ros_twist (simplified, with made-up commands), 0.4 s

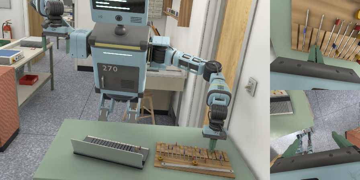R 365 -293 1171, 0 0 -100, 0 -100 0, 110. L 495 553 774, 1 1 -100, -3 -100 -1, 2. Base. Camera 1640 227 1477, -93 -7 -35, -10 99 8

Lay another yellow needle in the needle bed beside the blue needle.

right_twist: {linear: {x: 0.000, y: 0.000, z: 0.000}, angular: {x: 0.00, y: 0.00, z: 0.00}}
right_gripper: {position: 0.110}
left_twist: {linear: {x: 0.000, y: -0.001, z: 0.052}, angular: {x: 0.00, y: 0.00, z: 0.00}}
left_gripper: {position: 0.000}
cmd_vel: {linear: {x: 0.000, y: 0.000}, angular: {z: 0.000}}
